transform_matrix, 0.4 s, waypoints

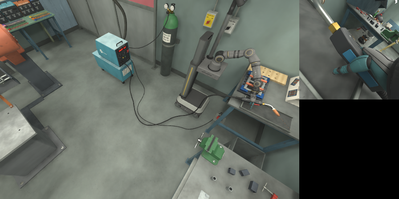R 567 -222 201, 16 9 -98, 19 -98 -5, 51, tips 31 10 107, 19 112 91, 4 36 80. Base. Camera 187 -1414 1325, -36 43 -83, 79 62 -2
matrix: 0.968 0.191 0.160 0.567 0.179 -0.980 0.086 -0.222 0.173 -0.054 -0.983 0.201; gripper: 0.051; thumb: 0.031 0.010 0.107; index: 0.019 0.112 0.091; middle: 0.004 0.036 0.080
base: 0.000 0.000 0.000

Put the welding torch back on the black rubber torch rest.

matrix: 0.975 0.187 0.123 0.565 0.180 -0.981 0.068 -0.221 0.133 -0.045 -0.990 0.197; gripper: 0.036; thumb: 0.029 0.030 0.107; index: 0.020 0.109 0.093; middle: 0.004 0.028 0.069
base: 0.000 -0.001 0.000
